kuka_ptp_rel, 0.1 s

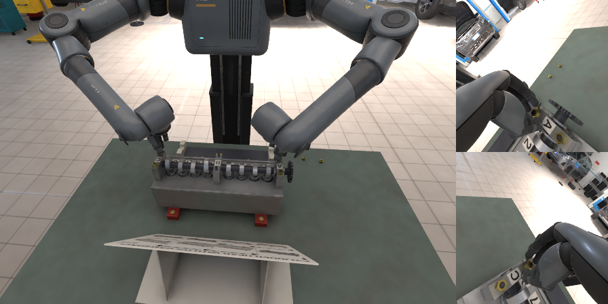R joints 61 56 -82 95 -89 101 21, 393 -197 198, 1 2 -100, -86 -51 -1, 19, tips 17 29 123, 25 64 125, 6 64 125, -13 40 67. L joints 65 56 -86 93 -82 98 26, 393 194 200, 0 0 -100, 92 -38 0, 19, tips 16 -29 123, 25 -65 125, 6 -64 124, -13 -40 66. Torso joints 829. Base. Camera 912 87 704, -72 -8 -69, -9 100 -2

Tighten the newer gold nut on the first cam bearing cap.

R: PTP_REL {A1 1.90, A2 -0.44, A3 -2.01, A4 3.10, A5 -4.95, A6 0.52, A7 -7.24}
R: GRIP(19.2)
L: PTP_REL {A1 -2.44, A2 2.25, A3 1.77, A4 -0.33, A5 4.02, A6 -3.53, A7 7.24}
L: GRIP(19.4)
